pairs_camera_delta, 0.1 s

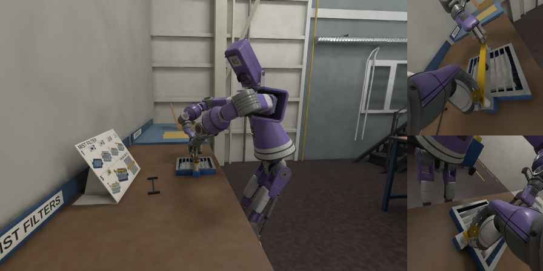R -68 83 1431, 1 98 20, 61 15 -78, 24, tips 14 27 124, 24 66 125, 6 66 125, -10 42 56. L -42 135 1165, 0 98 19, 53 16 -83, 23, tips 16 -28 124, 24 -67 125, 5 -66 125, -10 -42 56. Base. Camera 465, 0 -98 -19

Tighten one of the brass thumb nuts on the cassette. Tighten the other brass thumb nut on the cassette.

R: position x=+1 y=+0 z=+1 rotation rx=-0.2 ry=+16.8 rz=+3.5 grip=-15 thumb thumb_x=+3 thumb_y=+21 thumb_z=-7 index index_x=-2 index_y=-11 index_z=-4 middle middle_x=+0 middle_y=-10 middle_z=-4 ring ring_x=+0 ring_y=+0 ring_z=+0 | L: position x=+0 y=+0 z=+0 rotation rx=+0.1 ry=+17.1 rz=+3.4 grip=-16 thumb thumb_x=+3 thumb_y=-31 thumb_z=-12 index index_x=-3 index_y=+18 index_z=-6 middle middle_x=+0 middle_y=+16 middle_z=-6 ring ring_x=+0 ring_y=-2 ring_z=-1 | base forward=+0 left=+0 turn_left=+0.0
